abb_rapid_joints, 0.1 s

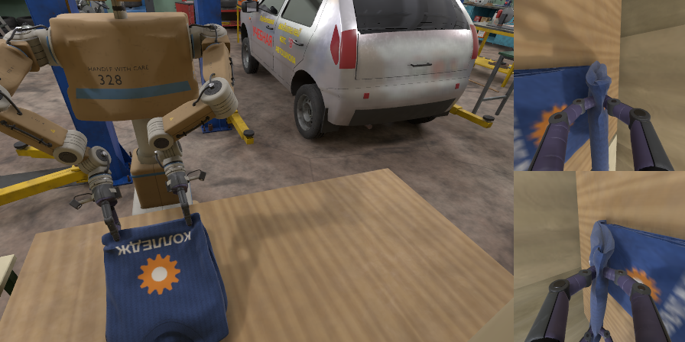R joints 83 10 -133 99 -13 -63 -35, 493 -77 966, 80 21 -57, -58 -3 -82, 2, tips 0 -8 146, 0 11 145. L joints 73 -1 -114 87 -79 -70 14, 485 115 966, 81 12 -57, 57 4 82, 2, tips 0 8 146, 0 -10 145. Torso joints 638. Base. Camera 1093 138 1574, -78 23 -59, 27 96 2
T_ROB_R: MoveAbsJ [83.2,9.9,-133.1,99.0,-12.9,-63.2,-35.0], vmax, fine, tool0;
T_ROB_R: g_MoveTo 2.1;
T_ROB_R: Set_thumb [0.0,-7.9,146.0];
T_ROB_R: Set_index [0.0,10.8,144.7];
T_ROB_L: MoveAbsJ [73.3,-0.8,-114.0,86.5,-79.3,-70.0,14.0], vmax, fine, tool0;
T_ROB_L: g_MoveTo 1.6;
T_ROB_L: Set_thumb [0.0,8.2,145.8];
T_ROB_L: Set_index [0.0,-10.0,145.0];
Set_torso [637.7];
Set_base [0.0,0.0,0.0];

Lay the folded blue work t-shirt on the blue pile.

T_ROB_R: MoveAbsJ [82.0,8.6,-136.0,99.7,-9.7,-65.7,-35.1], vmax, fine, tool0;
T_ROB_R: g_MoveTo 0.0;
T_ROB_R: Set_thumb [0.0,20.9,127.4];
T_ROB_R: Set_index [0.0,-27.3,119.6];
T_ROB_L: MoveAbsJ [70.1,-1.5,-113.8,85.7,-81.9,-72.7,16.7], vmax, fine, tool0;
T_ROB_L: g_MoveTo 0.0;
T_ROB_L: Set_thumb [0.0,-20.6,127.4];
T_ROB_L: Set_index [0.0,28.5,119.1];
Set_base [0.0,-0.1,0.0];
